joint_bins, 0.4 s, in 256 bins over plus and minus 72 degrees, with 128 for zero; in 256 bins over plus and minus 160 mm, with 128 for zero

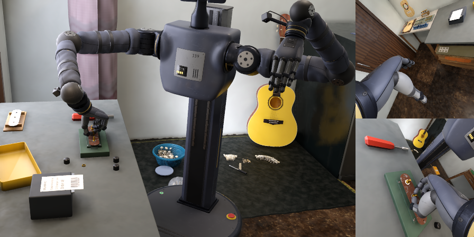R joints 95 36 -111 83 126 -95 -128, 467 -205 37, 0 1 -100, -98 18 0, 2, tips 17 34 107, 18 56 108, 6 44 64, -10 43 57, -22 41 52. L joints 19 92 30 118 97 -100 29, 374 411 346, 0 0 -100, -100 0 0, 96, tips 15 12 123, 21 -106 124, 4 -106 125, -13 -107 122, -28 -104 102. Torso joints 588. Camera 1607 669 740, -83 -39 -40, -45 89 6

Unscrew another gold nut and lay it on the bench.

133 116 123 140 99 112 72 0 129 129 128 128 128 128 128 129 127 128 128 128 128 129 127 128 129 128 128 128 129 128 255 128 128 128 128 128 128 128 128 128 128 128 128 128 128 128 127
